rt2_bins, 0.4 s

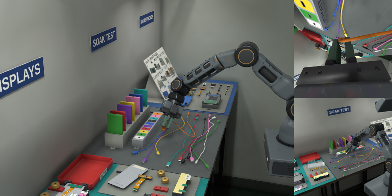R 633 45 92, 27 52 -81, -88 -21 -43, 13. Base. Camera 374 1641 802, 20 -92 -34, -98 -21 0

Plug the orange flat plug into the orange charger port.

0 145 61 138 61 108 193 255 128 128 128
